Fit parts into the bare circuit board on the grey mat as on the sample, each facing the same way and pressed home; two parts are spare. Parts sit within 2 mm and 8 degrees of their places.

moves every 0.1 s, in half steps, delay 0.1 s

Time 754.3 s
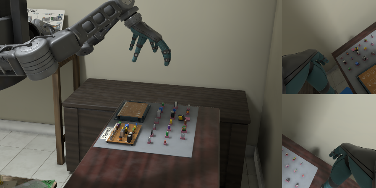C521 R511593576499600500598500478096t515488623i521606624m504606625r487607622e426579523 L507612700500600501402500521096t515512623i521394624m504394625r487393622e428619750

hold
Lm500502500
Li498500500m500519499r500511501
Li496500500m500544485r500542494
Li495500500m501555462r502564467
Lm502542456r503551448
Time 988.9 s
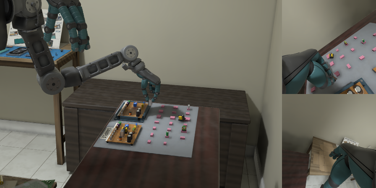C521 R460550452499600500578500437096t515488623i521606624m504606625r487607622e360537443 L513656650501600501402500519002t515466624i516442625m506456568r490460560e412628623

L405528512499494498500
L445544507m500500497r500499498
L478546503
L494530502m500500497r500499499
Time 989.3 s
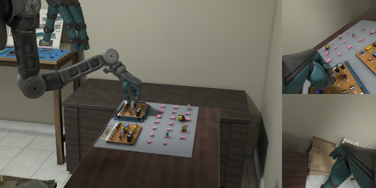C521 R460551452499600500578501437096t515488623i521606624m504606625r487607622e360537443 L495662652502600500401502516002t515466624i516442625m506456565r490458557e394630618

hold
hold
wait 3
L503500501
hold
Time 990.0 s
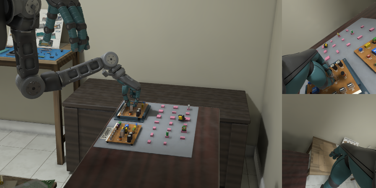C521 R460551452499600500578500437096t515488623i521606624m504606625r487607622e360537443 L495664652502600500401502516002t515466624i516442625m506456563r490458556e393630618

hold
hold
L502504499499502506500
L503508501497504509500
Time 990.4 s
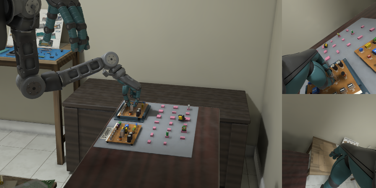C521 R460551452499600500578500437096t515488623i521606624m504606625r487607622e360537443 L495664652502600500401502516002t515466624i516442625m506456563r490458556e393630618

L503506501498504508500
L500504500
L499506498
L500506500
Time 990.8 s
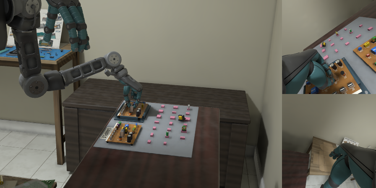C521 R460551452499600500578500437096t515488623i521606624m504606625r487607622e360537443 L496666652497600499402497518002t515466624i516442625m506456563r490458556e395630620

hold
hold
L497500499
L497494499
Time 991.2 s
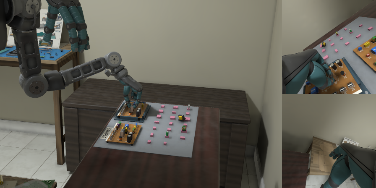C521 R460551452499600500578500437096t515488623i521606624m504606625r487607622e360537443 L496666652497600499402497518001t515466624i516443625m506456563r490458556e395630620

L498496501498500497500
L498498501
L498504501496500498500
L500506500
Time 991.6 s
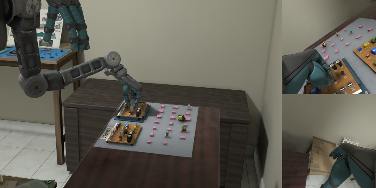C521 R460551452499600500578500437096t515488623i521606624m504606625r487607622e360537443 L495665652498600498402498519001t515466624i516442625m506456563r490458556e395630620

hold
hold
L500500500
hold
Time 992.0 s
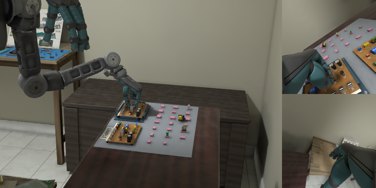C521 R460551452499600500578500437096t515488623i521606624m504606625r487607622e360537443 L495666652498600497402499518001t515466624i516442625m506456563r490458556e395630620

Lt501494499i501505499
L500504500t500498500i500502500
L500506500t500501500i500499500
Lt500503500i500498500
Li500498499
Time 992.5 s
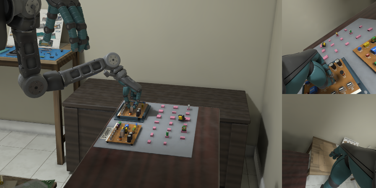C521 R460551452499600500578500437096t515488623i521606624m504606625r487607622e360537443 L495666652498600497402499518003t515466624i516441626m506456563r490458556e395630620

hold
hold
L500484500
L500468500
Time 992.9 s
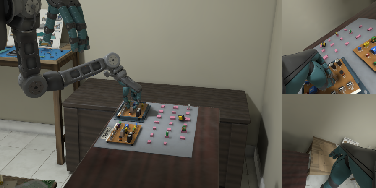C521 R460551452499600500578500437096t515488623i521606624m504606625r487607622e360537443 L495667652498600497402499518006t515468624i516440625m506456563r490458556e395630620

L500474500504496499500i499499501m500501503r500501503
L497490499506494498500t500495500i500502501m500501511r500502510e496502483
L498500497506494498500
L500504500i501505500
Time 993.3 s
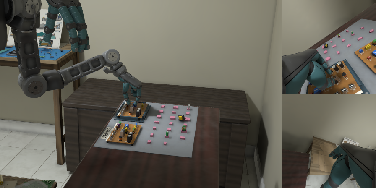C521 R460551452499600500578500437096t515488623i521606624m504606625r487607622e360537443 L495662652499600499401499516005t515468624i515439626m506457567r490459560e394630619

L501504502500500500500t500496500i501506500
L499504503t500496500
Li500506499
Lt500496500
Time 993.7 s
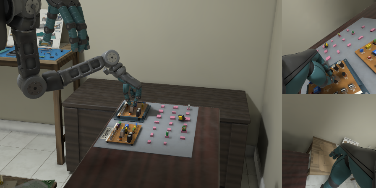C521 R460551452499600500578500437096t515488623i521606624m504606625r487607622e360537443 L495663652499600501401499515000t515462624i517445626m506457574r490460566e394630618

Lt500496500i500503500
Lt500498499
Lt500493498i501508498m500500499r500500498
L502502499t500495498i501507498m500500497r500500497
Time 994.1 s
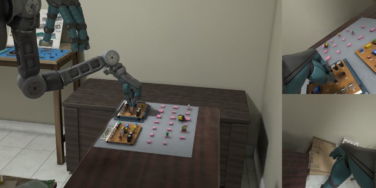C521 R460551452499600500578500437096t515488623i521606624m504606625r487607622e360537443 L495663652499600501401499515000t515460625i516447626m506457574r490460566e394630618

L502506499r500500497
L498516497m500500497r500500497
L492526496m500500497
L487532494t501493498i501506498r500499498
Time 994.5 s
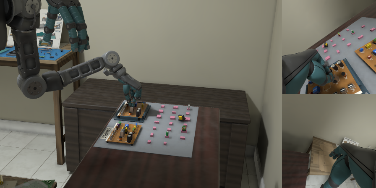C521 R460551452499600500578500437096t515488623i521606624m504606625r487607622e360537443 L495664652500600501401500515000t515460624i517449625m506457571r490460563e394630617

L483542492t501488497i502511496m500500498r500499498e478500503
L483542492t502486496i503513495m500500497r500500497e480500506
Lm500500497r500499497
Lm500500497
